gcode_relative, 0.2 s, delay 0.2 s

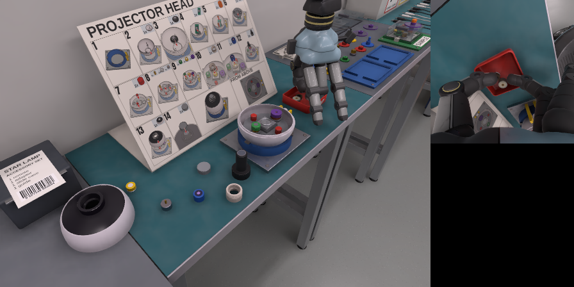R 551 -578 25, -1 -1 -100, -78 63 0, 17, tips 0 -22 158, 30 123 158, 0 19 160, -30 123 159. Camera 313 72 439, 49 -57 -66, -78 -62 -4

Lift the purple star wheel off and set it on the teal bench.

G91 G1 X0.3 Y12.3 Z21.5 A0.1 B0.0 C1.5 S21.3
